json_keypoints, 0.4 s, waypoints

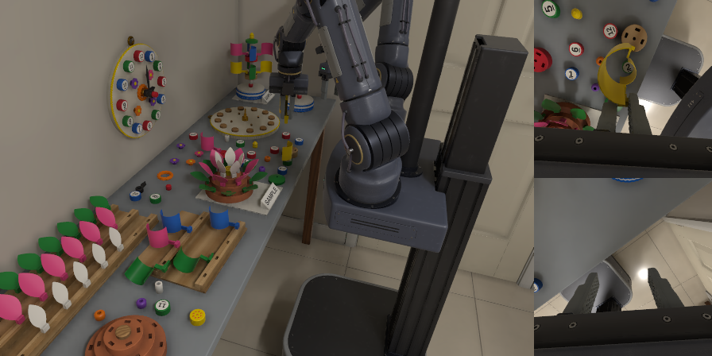R 263 -460 121, 1 0 -100, -53 -85 0, 63. L 335 -91 173, -1 1 -100, -97 -23 1, 13. Base. Camera 52 1056 680, 24 -81 -53, -95 -31 4
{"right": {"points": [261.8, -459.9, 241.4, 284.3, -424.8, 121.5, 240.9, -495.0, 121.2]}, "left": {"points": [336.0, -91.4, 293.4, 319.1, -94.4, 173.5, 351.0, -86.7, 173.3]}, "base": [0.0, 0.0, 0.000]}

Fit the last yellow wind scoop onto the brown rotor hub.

{"right": {"points": [261.9, -460.3, 241.5, 283.9, -424.8, 121.7, 240.7, -495.2, 121.4]}, "left": {"points": [332.9, -169.5, 241.1, 322.5, -169.8, 121.1, 342.5, -169.6, 121.0]}, "base": [-0.1, 0.1, 0.000]}
